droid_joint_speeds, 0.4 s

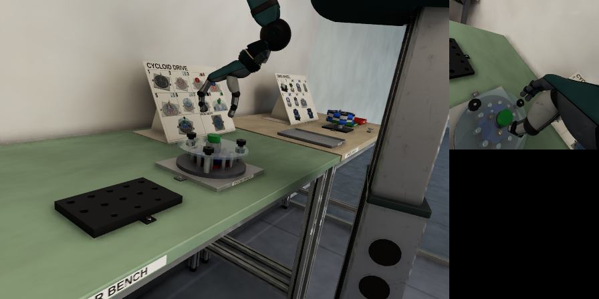R joints -8 69 141 -70 3, 356 60 171, 3 3 -100, 99 11 3, 60, tips 15 9 124, 24 84 125, 7 84 125. Torso joints 980. Base. Camera 16 809 297, 36 -89 -27, -91 -41 12

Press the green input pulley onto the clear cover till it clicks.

[0.00, -0.09, 0.07, 0.02, 0.00, 0.37, 0.000, 0.000, 0.000, 0.000, 0.000, 0.000, 0.000, 0.000, 0.000, 0.000, 0.000, 0.000, 0.000]
